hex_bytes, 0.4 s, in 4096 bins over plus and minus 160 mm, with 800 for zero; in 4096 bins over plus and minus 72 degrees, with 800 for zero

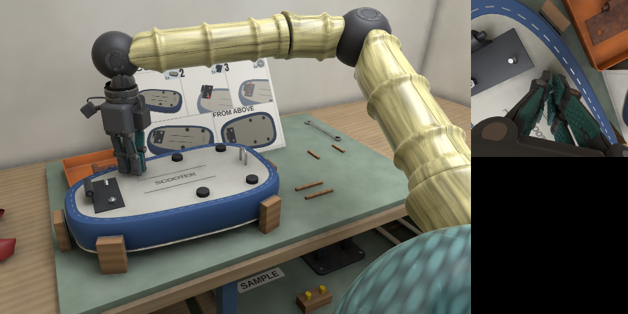R -219 391 690, 0 100 0, 30 1 95, 6. Camera 521, 0 47 88, 100 0 0

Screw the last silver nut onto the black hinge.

81B7B66BC8028007C7FFF
